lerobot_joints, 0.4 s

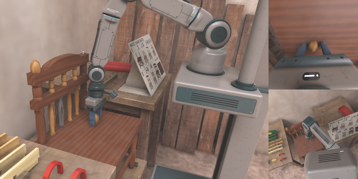R joints -22 63 1 104 -6 13 30, 494 183 734, 0 -1 -100, 3 100 -1, 52. Torso joints 600. Base. Camera 109 996 1255, 24 -90 -38, -96 -29 8
{"j1.pos": -22.2, "j2.pos": 62.8, "j3.pos": 1.0, "j4.pos": 104.3, "j5.pos": -5.9, "j6.pos": 13.0, "j7.pos": 29.9, "grip.pos": 47, "t1.pos": 599.7, "forward.pos": 0.0, "left.pos": 0.0, "turn_left.pos": 0.0}

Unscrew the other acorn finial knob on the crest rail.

{"j1.pos": -22.7, "j2.pos": 55.8, "j3.pos": 1.2, "j4.pos": 107.5, "j5.pos": -3.7, "j6.pos": 16.4, "j7.pos": 31.9, "grip.pos": 47, "t1.pos": 599.7, "forward.pos": 0.0, "left.pos": 0.0, "turn_left.pos": 0.0}
